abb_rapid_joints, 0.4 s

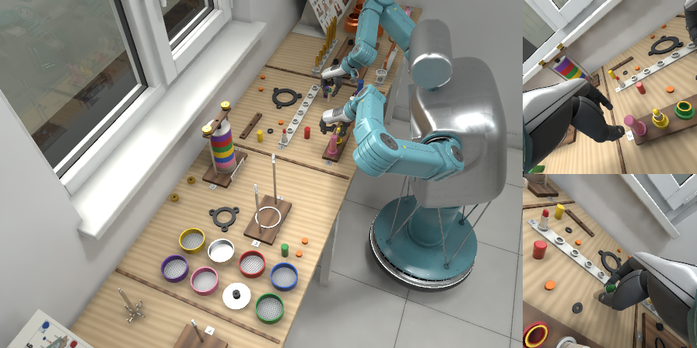R joints 143 46 -106 138 75 -90 108, 486 -182 105, 1 0 -100, 95 -30 1, 3, tips 15 33 124, 16 58 125, 6 44 63. L joints 149 34 -103 135 82 -73 102, 460 69 139, -1 -11 -99, -100 6 0, 24, tips 15 -19 124, 15 -74 125, 6 -44 74. Torso joints 109. Base. Camera 467 1139 1177, 15 -63 -76, -98 -17 -5
T_ROB_R: MoveAbsJ [142.5,45.7,-106.4,137.7,75.1,-89.8,107.7], vmax, fine, tool0;
T_ROB_R: g_MoveTo 2.9;
T_ROB_R: Set_thumb [15.2,33.3,123.9];
T_ROB_R: Set_index [15.8,58.2,125.1];
T_ROB_R: Set_middle [6.3,44.3,63.2];
T_ROB_L: MoveAbsJ [149.1,34.1,-103.3,134.9,82.0,-72.8,102.5], vmax, fine, tool0;
T_ROB_L: g_MoveTo 24.5;
T_ROB_L: Set_thumb [15.1,-19.5,124.0];
T_ROB_L: Set_index [15.2,-74.3,125.2];
T_ROB_L: Set_middle [6.4,-43.7,74.1];
Set_torso [108.6];
Set_base [0.0,0.0,0.0];

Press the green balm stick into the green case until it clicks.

T_ROB_R: MoveAbsJ [143.0,21.1,-100.3,133.2,88.0,-97.2,133.6], vmax, fine, tool0;
T_ROB_R: g_MoveTo 0.0;
T_ROB_R: Set_thumb [16.3,47.0,119.7];
T_ROB_R: Set_index [17.9,44.3,120.1];
T_ROB_R: Set_middle [6.3,44.1,63.1];
T_ROB_L: MoveAbsJ [149.3,53.9,-109.7,137.2,78.6,-72.9,86.9], vmax, fine, tool0;
T_ROB_L: Set_thumb [15.3,-19.9,124.0];
T_ROB_L: Set_middle [6.4,-43.6,73.6];
Set_base [-0.1,-0.2,0.0];
